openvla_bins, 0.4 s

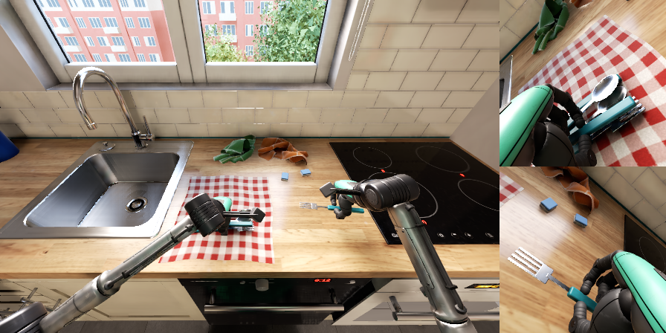R 250 126 550, 0 76 65, 9 -65 76, 3, tips 19 33 107, 19 58 108, 7 45 63, -10 42 56, -22 42 51. L -71 175 561, -1 77 63, -1 63 -77, 3, tips 18 -33 106, 19 -58 108, 7 -45 62, -10 -43 56, -22 -42 51. Base. Head 0 39. Camera 661, 0 -76 -65

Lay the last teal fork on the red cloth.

128 128 128 128 128 128 0 128 128 128 128 128 128 128 128 128 128 128 128 128 128 128 128 127 127 128 128 128 9 127 135 131 127 121 131 128 128 128 128 128 128 128 128 128 128 128 128 128 128
